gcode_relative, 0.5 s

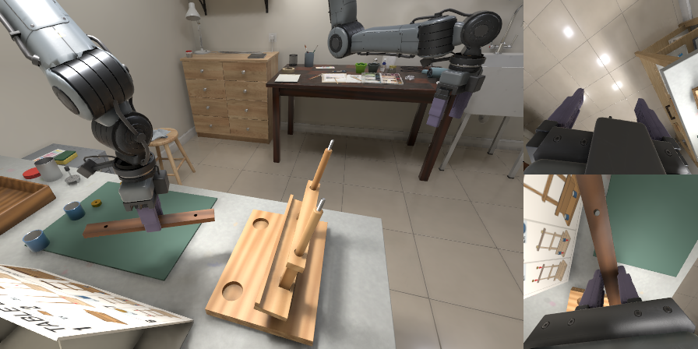R 316 -430 145, -7 -2 -100, -95 32 6, 27. L 444 337 239, 0 0 -100, 0 -100 0, 94. Base. Camera 776 -413 513, -73 39 -56, 49 87 -4

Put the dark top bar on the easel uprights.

T1 G91 G1 X59.8 Y73.8 Z61.5 A0.4 B2.7 C17.0 S19.7
